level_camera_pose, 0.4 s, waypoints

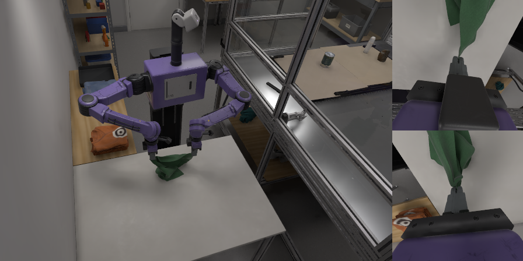R -148 1182 976, 0 100 0, 22 0 -97, 2. L 77 1193 1026, 0 100 0, -22 0 98, 2. Base. Camera 1329, 5 70 71, 100 -7 0
R463795494500600500522500403002 L519798507500600500478500598002 B500500500

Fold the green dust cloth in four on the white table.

R467780494500600500514500401000 L527780502500600500486500599000
